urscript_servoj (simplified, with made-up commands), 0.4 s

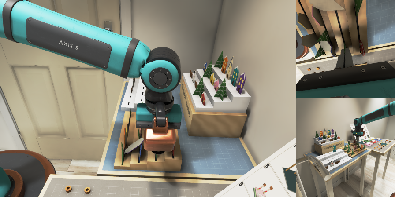R joints -12 11 96 0 74 85, 740 147 79, 0 0 -100, 95 30 0, 1. Camera 837 -243 475, -26 81 -53, 95 32 2
servoj([-0.2136, 0.1837, 1.6709, 0.0001, 1.2864, 1.4801])
rq_move(252)

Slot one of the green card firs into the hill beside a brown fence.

servoj([-0.2366, 0.1602, 1.6180, 0.0004, 1.3617, 1.5031])
rq_move(255)
